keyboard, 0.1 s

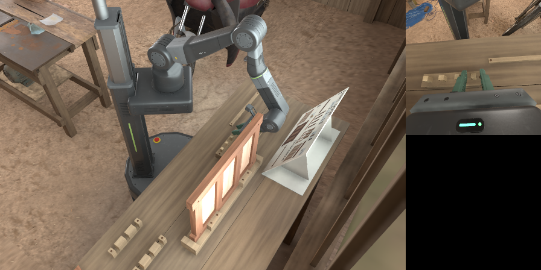R 138 1230 1040, -59 70 40, 56 0 83, 30. Base. Camera 2072, -1 77 63, 100 1 0

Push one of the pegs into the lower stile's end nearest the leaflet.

> f2 x1
